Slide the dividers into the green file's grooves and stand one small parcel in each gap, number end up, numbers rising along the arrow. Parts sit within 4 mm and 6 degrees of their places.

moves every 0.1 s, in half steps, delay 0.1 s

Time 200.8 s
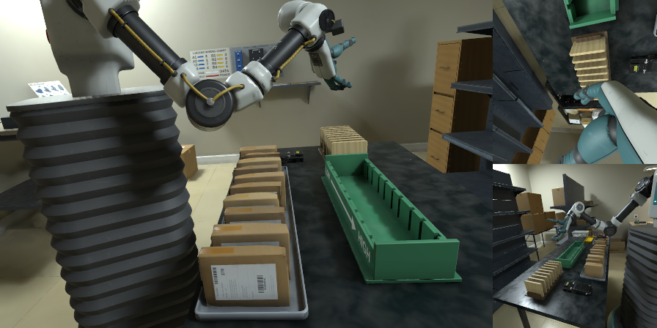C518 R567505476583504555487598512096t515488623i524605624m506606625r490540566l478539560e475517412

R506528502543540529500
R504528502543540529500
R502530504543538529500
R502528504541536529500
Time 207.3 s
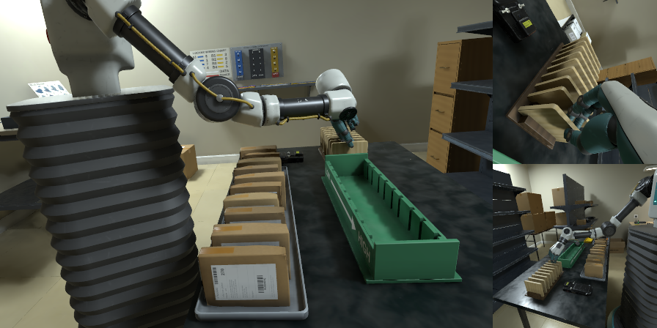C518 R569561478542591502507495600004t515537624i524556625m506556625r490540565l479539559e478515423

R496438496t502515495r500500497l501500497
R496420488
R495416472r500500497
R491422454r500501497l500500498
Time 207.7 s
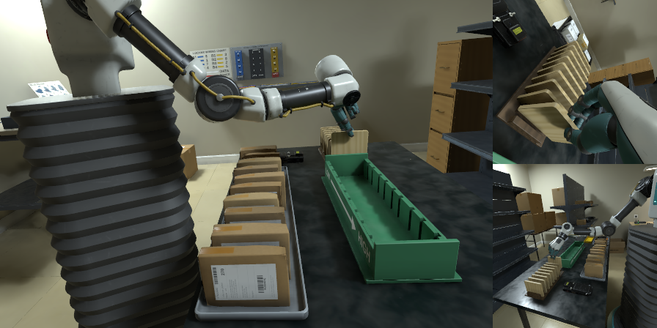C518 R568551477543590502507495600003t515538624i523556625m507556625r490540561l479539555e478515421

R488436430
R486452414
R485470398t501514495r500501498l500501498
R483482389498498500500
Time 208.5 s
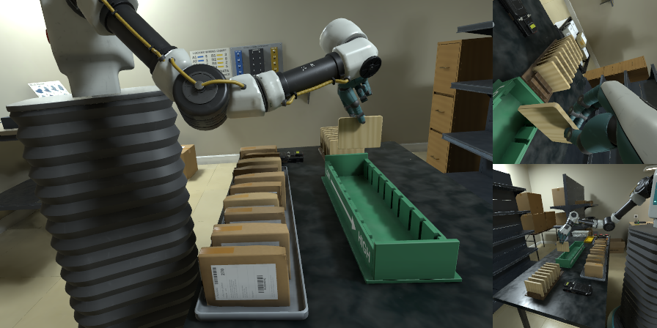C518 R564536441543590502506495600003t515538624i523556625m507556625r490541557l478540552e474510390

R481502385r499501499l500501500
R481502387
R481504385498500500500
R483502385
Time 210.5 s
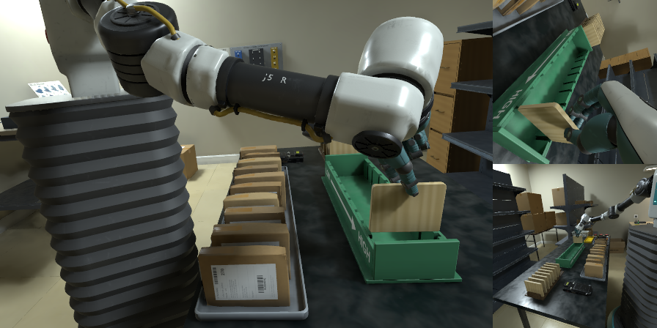C518 R554547359542591500505498600003t515538624i523556625m507556625r490543556l478542551e464490360

R496500504498500498500
R496504504496500496500
R496504504496500496500
R498504502
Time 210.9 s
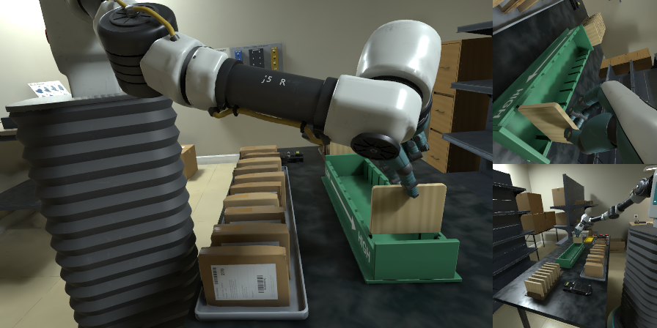C518 R554547359543590499505499600003t515538624i523556625m507556625r490543556l478542551e463490359

R498508502
R498512504
R496510504
hold
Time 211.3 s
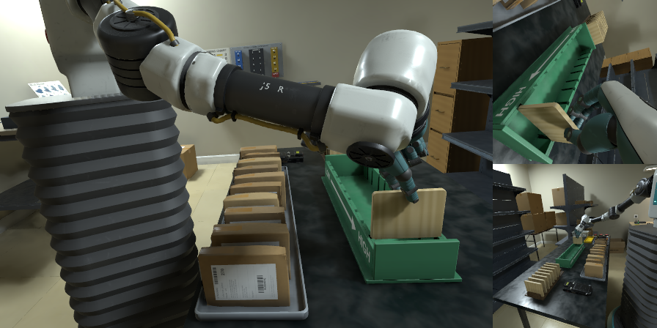C518 R554550359544590498505499600003t515538624i523556625m507556625r490543556l478542551e463491360

hold
hold
R498506502
R498518502
R498534504
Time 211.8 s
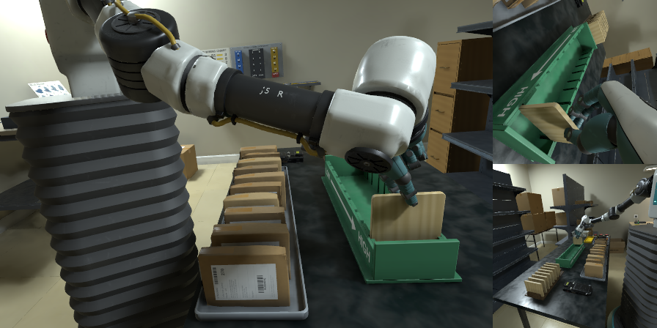C518 R554551359544590498505499600003t515538624i523556625m507556625r490543556l478542551e464492361

R496542504
R496536504
R496524502t501511497i500495499m499494498
R498510502t500504499i500498499m500498499
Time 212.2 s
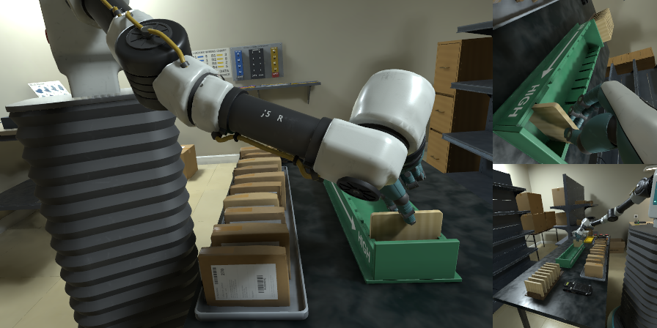C518 R554559360544590499505499600003t515538624i523556625m507556625r490543556l478542551e466495365

R496504504t500499500i500501500m500501500
Rt500497500i499503500m500503500
R498494502t500495500i500505500m500505500
R498480502t500494500i500506500m500505500r500500503l501498502
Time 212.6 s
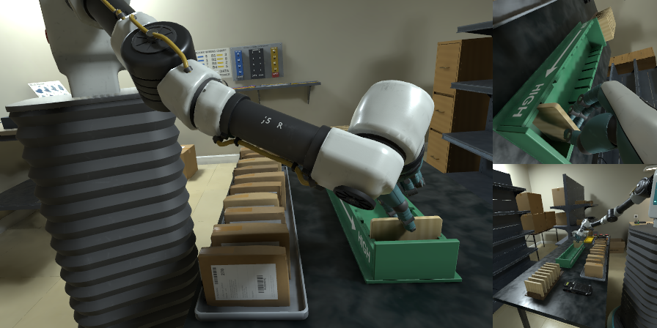C518 R554561360544590498505499600007t515536625i524558625m507558625r490543556l478542551e467496366

R498464506t500496500i500503500r500499504l500499503
R499456528m500501500r500498507l501498506
R504460556i500499500r500499504l500500504
R507466588r500501504l500499502
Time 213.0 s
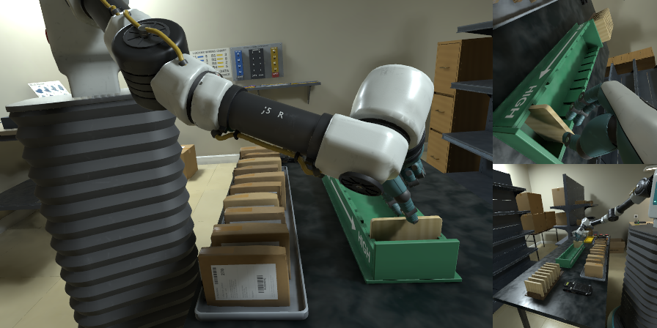C518 R554556361544590498505500600017t515531625i523563625m507562625r490541560l478540554e464495363

R511476608r500500502l500500502
R513482618r500500502
R515486620
R515488622r500500501l501500501
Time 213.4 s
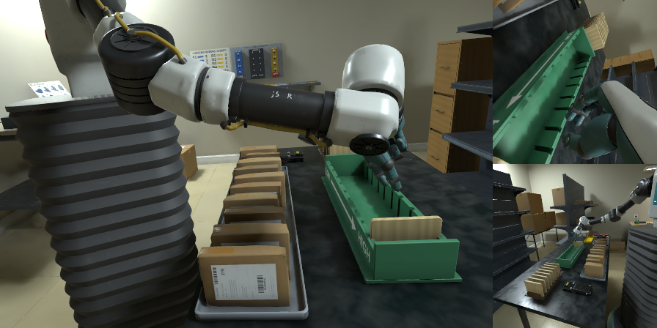C518 R556552381544590498505500600016t515531625i524562625m507562625r490541564l478540558e461497362

R515490620r500499501l501500501
R515492620
R515494620500500502500r500499501
R513494620
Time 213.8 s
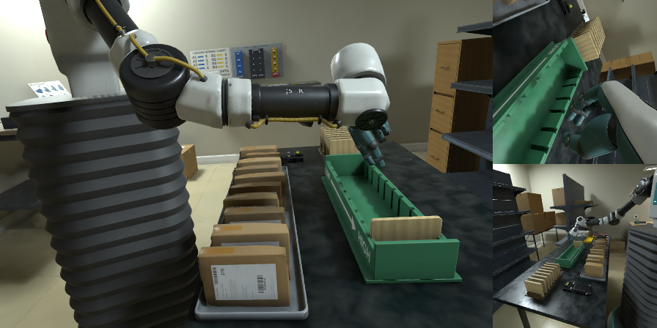C518 R559550405544590498505500600016t515531625i524562625m507562625r490541565l479540559e464504370

R513494620l500499501
R513496620
R513496620
R513496618500502500500
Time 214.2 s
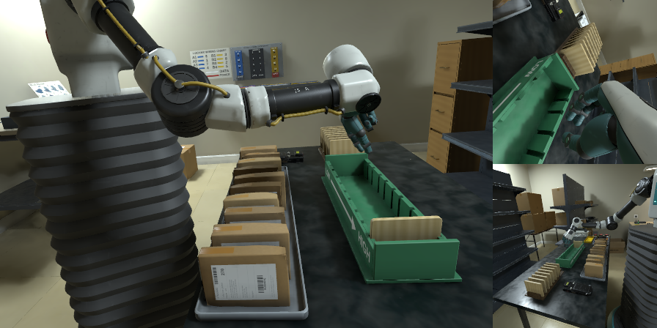C518 R562550430543590498505500600016t515531625i524562625m507562625r490540566l478539560e469511385

R513496620
R513498620
R513500618
R513500618
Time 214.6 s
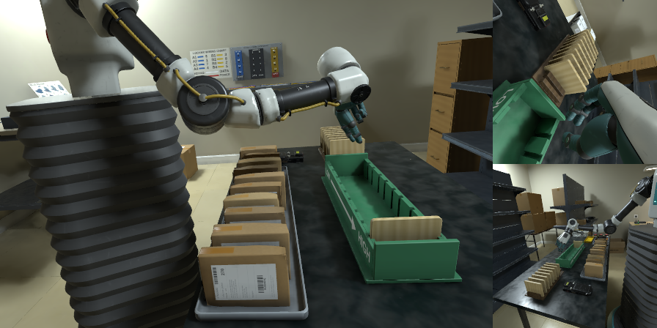C518 R565550454543590497506500600016t515531625i524562625m507562625r490540566l478539560e474516404

R513500616
R511502608
R509506592
R504512562500500500500
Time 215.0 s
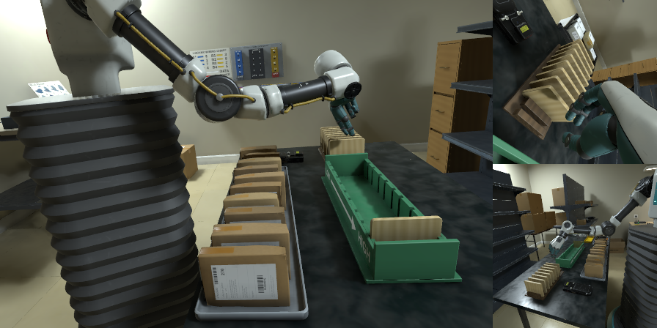C518 R568551478543590497506500600016t515531625i524562625m507562625r490540566l478539560e479515422

R501514534
R498510512
R498502502502500500500
hold
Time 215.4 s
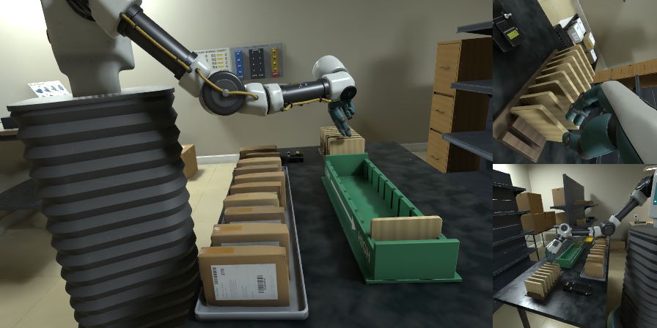C518 R569554487542590497506500600016t515531625i524562625m507562625r490540566l478539560e480513429

hold
hold
R498510498504500498500
R498522494510502498500
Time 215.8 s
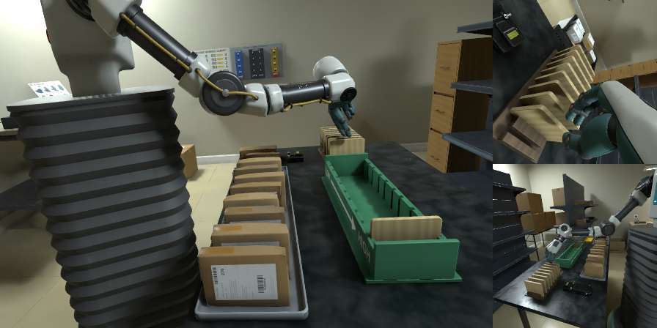C518 R569554487542591498506499600016t515531625i524562625m507562625r490540566l478539560e480513429

R498530492
R498524494t500506500i500495500m499495500
R498514500
R498504504t500506500i500495500m500495500
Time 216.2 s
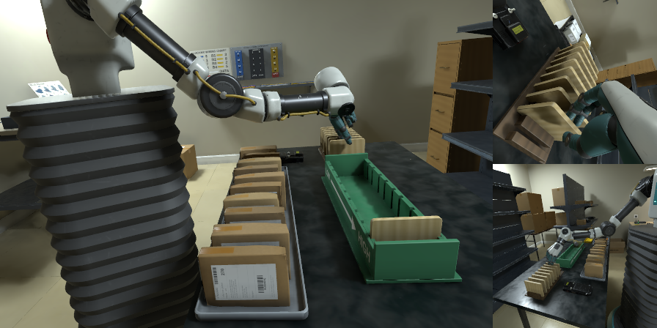C518 R569560485543590501507495600012t515533625i524560626m506560626r490540566l478539560e479514428

R498498506t500506500i500495500m500495500
Rt500501500i500495500m500495500
Rt500504498i500498499m500498499
Rt501511496i499497498m500497497r500500498l501501498
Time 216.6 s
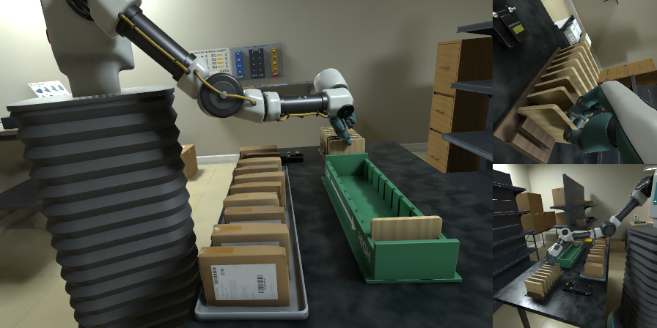C518 R569561486543590501507495600005t515535626i524555626m506556626r490540566l478539560e479514428

Rt502517494i498496498m500496497r500500497
Ri498494498m499494497l501501497
Ri499493497r500500497l501500497
R496492500i499492497m499493497r500500497
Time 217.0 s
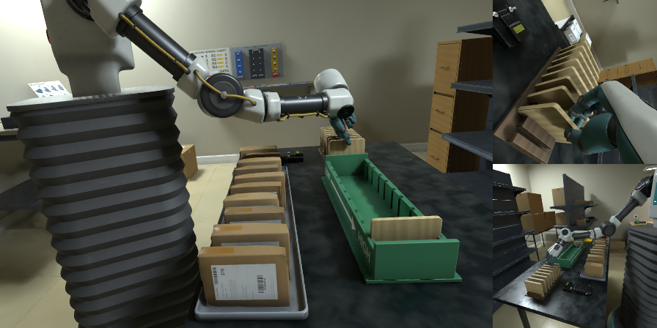C518 R569561486543590501507495600004t515538624i523557626m506557625r490540563l479540557e479514428

R496480500l500500498
R498462498r500500497l500500498
R496442486
R495426472r500501497l500501498
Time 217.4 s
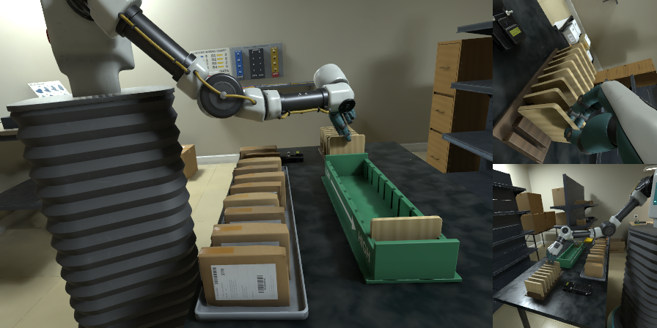C518 R569557485543590501507495600003t515538624i524556625m506556625r490540560l479540554e479514428

R491420454
R490422440r500501498l500501498
R486436420
R483450405
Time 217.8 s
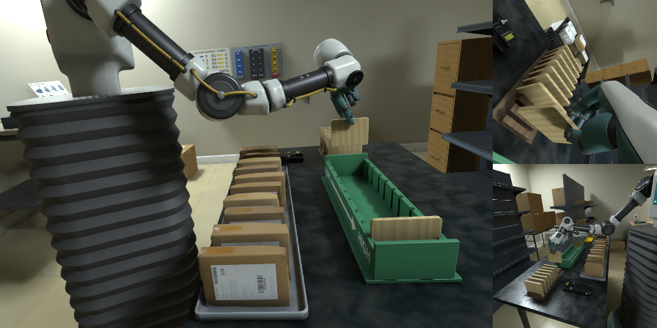C518 R568542475543590501507495600003t515538624i524556625m506556625r490541558l478541552e479514420

R483466391500498500500r500501499l500501499
R481480385
R481490383498498502500
R481496385r499501499
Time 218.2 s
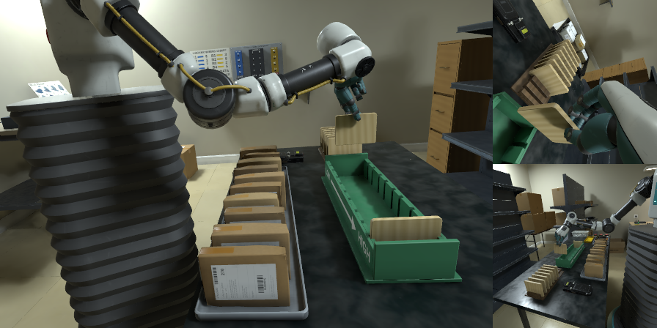C518 R565536452543590502506495600003t515538624i524556625m506556625r490542557l478542551e477513402

R481500385
R481502383498500500500
R481502383
R481504383
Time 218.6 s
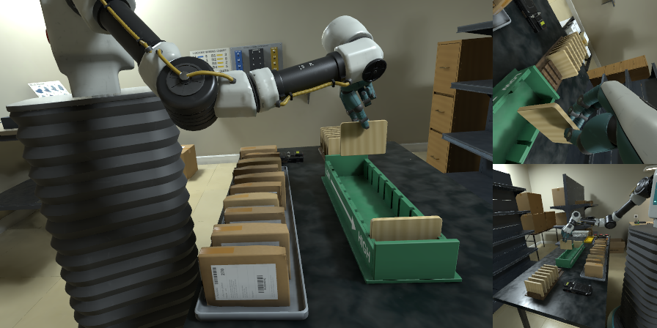C518 R562537429542591501506496600003t515538624i524556625m506556625r489542556l478542551e472508383

R483504385
R483504385498500500500
R481504385498498500500
R481504383
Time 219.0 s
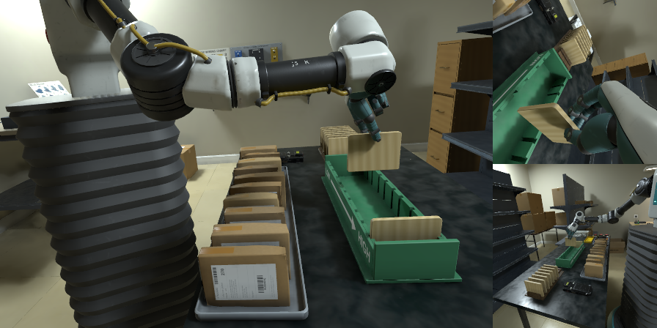C518 R559538405542591501505497600003t515538624i524556625m506556625r489542556l478542551e465499367

R481506385498500500500
R483510387
R485514402
R486518420
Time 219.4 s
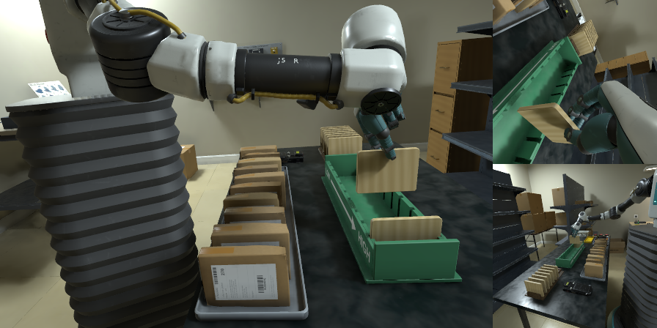C518 R556540381542591501505497600003t515538624i524556625m506556625r489542556l478542551e461491358

R489524454
R495526482
R498516500
R498504504498500500500
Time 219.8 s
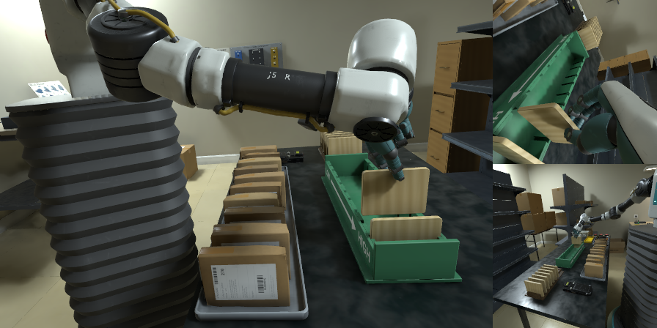C518 R555546372542591501505497600003t515538624i524556625m506556625r489542556l478542551e461491358

hold
hold
hold
hold
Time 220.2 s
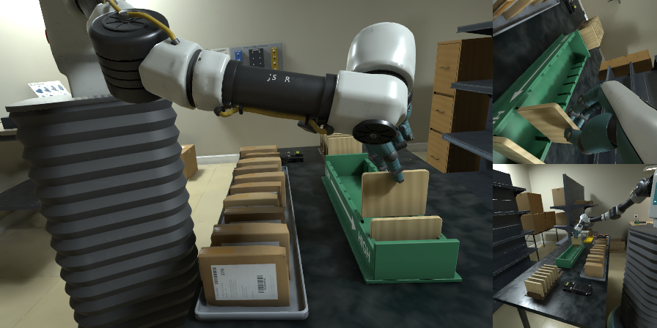C518 R554546372542591500505498600003t515538624i524556625m506556625r489542556l478542551e461492358

hold
hold
hold
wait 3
R500500502502500500500
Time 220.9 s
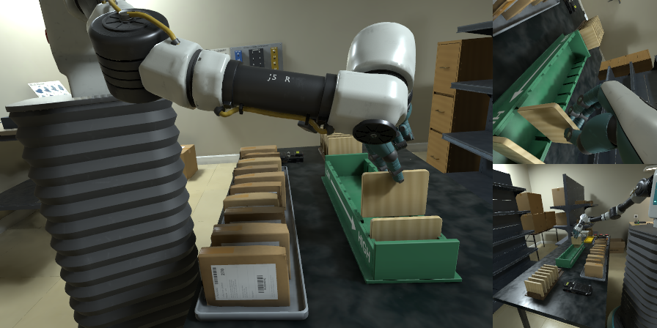C518 R554546372542591500505498600003t515538624i524556625m506556625r489542556l478542551e461492358

R500506500502502500500
R500516500
R498520502
R498514504
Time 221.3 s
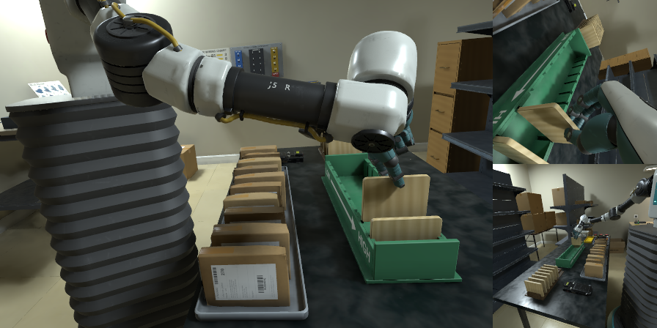C518 R555549372542591500506497600003t515538624i524556625m506556625r489542556l478542551e461493360

hold
hold
hold
R498506500
R498520500
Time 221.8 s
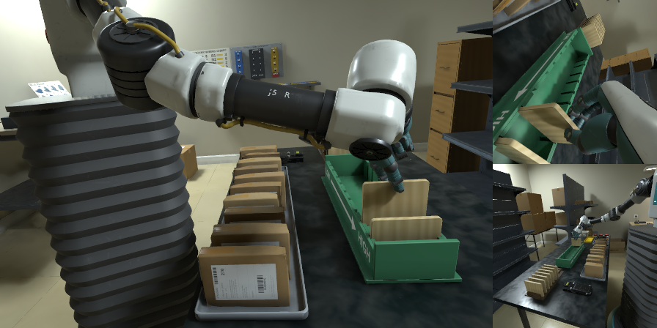C518 R555551372542591500506497600003t515538624i524556625m506556625r489542556l478542551e462494361

R498534502
R498540504
R496536504
R496526502t501510497i499494498m500495498r500501500
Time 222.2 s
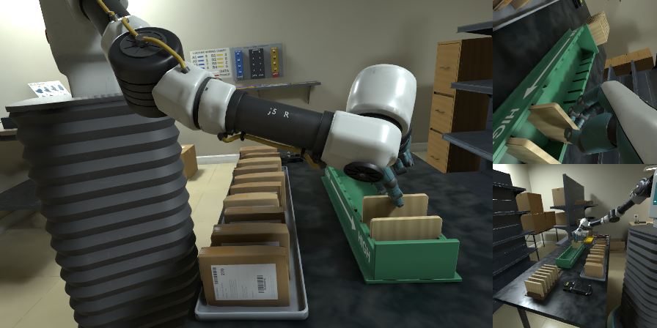C518 R555558372542591501506497600003t515538624i524556625m506556625r489542556l478542551e463497364

R498510502t500504499i500498499m500498499r500501500
R498502502t500499500i500501500m500501500r500499500
Rt500497500i500503500m500503500r500499500
Rt500495500i500505500m500505500
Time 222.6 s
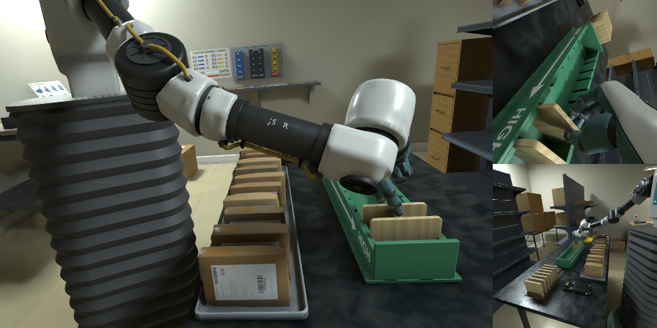C518 R555561372542591500506497600006t515536625i524557625m506557626r490542556l478542551e464499366

R498482502t500495500i500506500m500506500r500499504l501498502
R498466508i500503500m500503500l500499503
R501458526r500499507l501498506
R505460550l500500504
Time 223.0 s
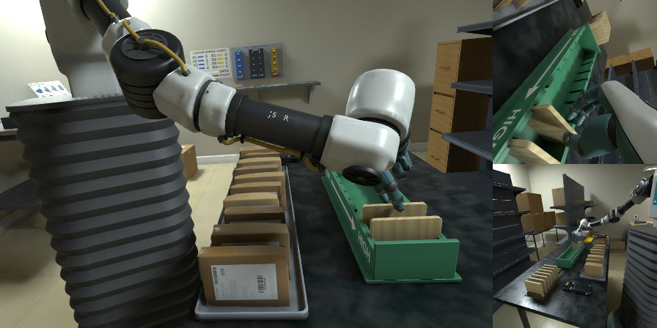C518 R555558373542591500506497600016t515531625i524562625m506563625r490541560l478540553e463498365

R508468578r500500504
R511474602l500500502
R513482614r500500502
R515484616
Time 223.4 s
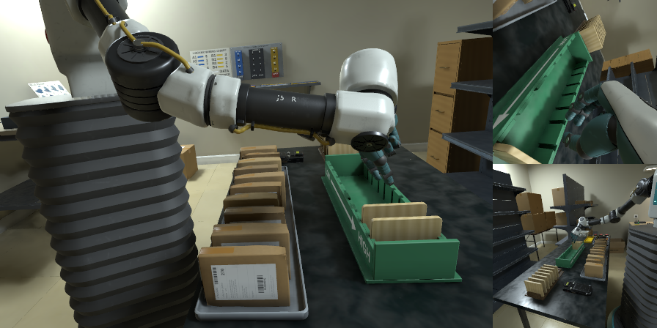C518 R557552389542591500506497600016t515531625i524562625m506562625r490541564l478540558e462499364

R515488616l501500501
R515490616r500500501
R513492616498500500500
R513492618l500499501
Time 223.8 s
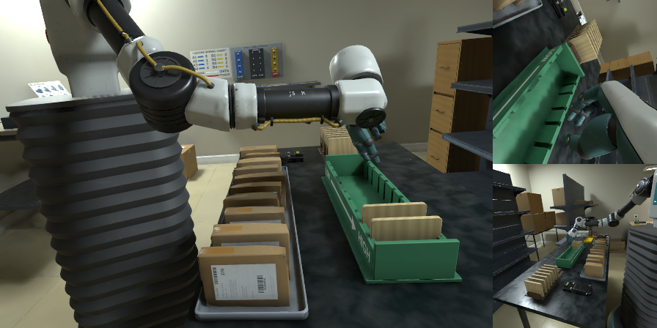C518 R560551413542591500506497600016t515531625i524562625m506562625r490540566l479540559e465505373

R513494616
R513496616
R513496614
R513496616
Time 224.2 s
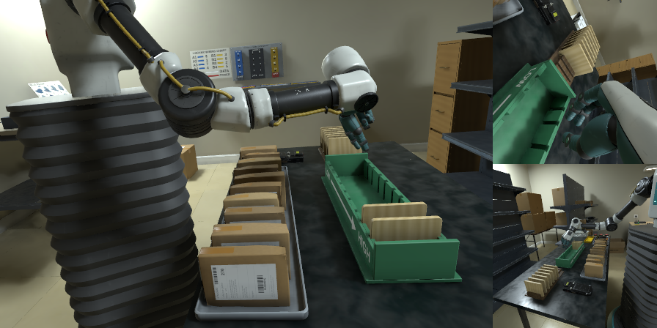C518 R563550436542591499506498600016t515531625i524562625m506562625r490540566l478539560e470512388

R513496616498500500500
R513496616
R513496616
R511498614
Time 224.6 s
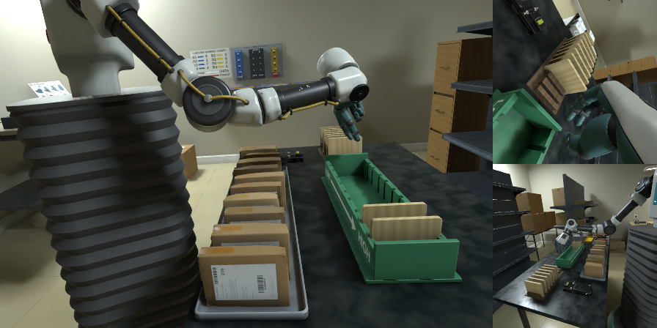C518 R566550460542591498506499600016t515531625i524562625m506562625r490540566l478539560e475516406

R513500614500500498500
R513502614
R511504602
R508504586
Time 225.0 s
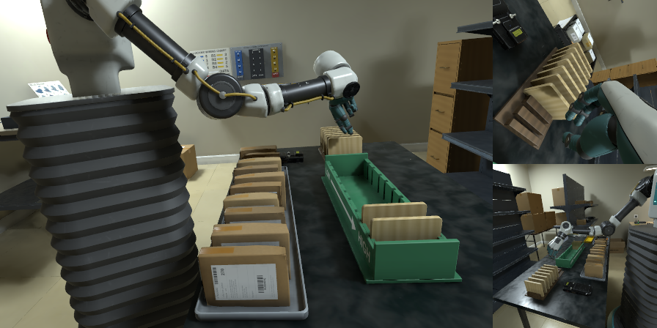C518 R568551483542591498506500600016t515531625i524562625m506562625r490540566l478539560e479514424

R504510558
R501514530
R498510510
hold
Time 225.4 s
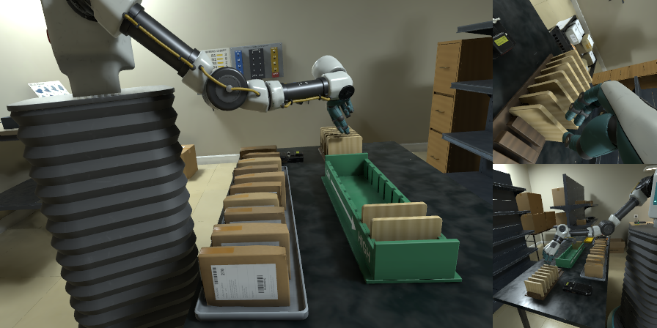C518 R570554494542591498506500600016t515531625i524562625m506562625r490540566l478539560e481511434

hold
R496510496504502500500
R496524492510502500500
R496532490
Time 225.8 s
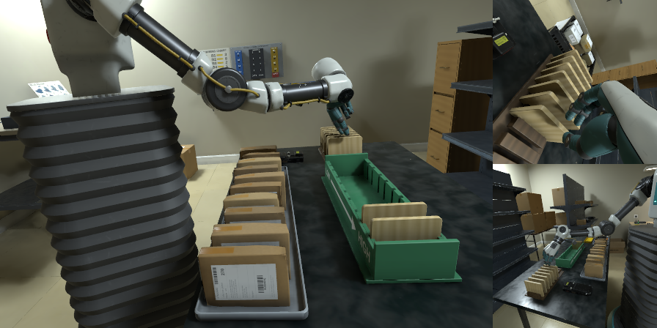C518 R569556493542591499507498600016t515531625i524562625m506562625r490540566l478539560e481511434

R496524494t500506500i500495500m500495500
R496514500
R498506504t500506500i500495500m500495500
Rt500506500i500494500m500495500
